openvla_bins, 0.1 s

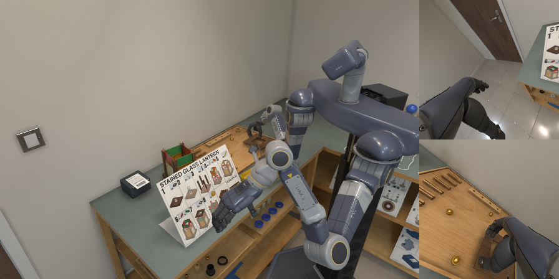R 284 -18 1713, 4 87 49, -69 -34 64, 52, tips 15 13 125, 24 80 125, 7 80 125, -10 40 66, -21 39 59. L 75 231 801, 5 87 50, 96 -17 20, 96, tips 15 12 123, 21 -106 124, 4 -106 125, -13 -107 122, -28 -104 102. Base. Camera 963, -4 -87 -49

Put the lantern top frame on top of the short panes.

143 128 140 127 126 128 138 128 128 128 128 128 128 128 128 128 128 128 128 128 128 128 128 128 128 128 128 128 255 128 128 128 128 128 128 128 128 128 128 128 128 128 128 128 128 128 128
